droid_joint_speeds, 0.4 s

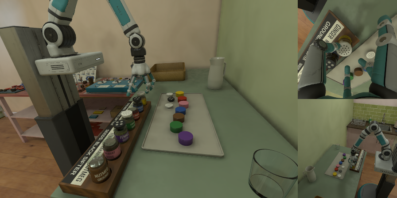R joints -2 29 127 0 23 15, 467 16 136, 0 0 -100, 97 -23 0, 67, tips 0 -42 146, 103 -33 137, 24 33 146, -24 33 146, -103 -34 137. Torso joints 871. Base. Camera 646 -690 390, -19 90 -40, 98 17 -9

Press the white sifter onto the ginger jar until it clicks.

[0.04, 0.12, -0.18, 0.00, 0.05, -0.04, 0.57, 0.000, 0.000, 0.000, 0.011, -0.003, -0.009, 0.000, 0.000, 0.000, 0.000, 0.000, 0.000, -0.017, -0.006, -0.014, 0.000, 0.000, 0.000, 0.000]
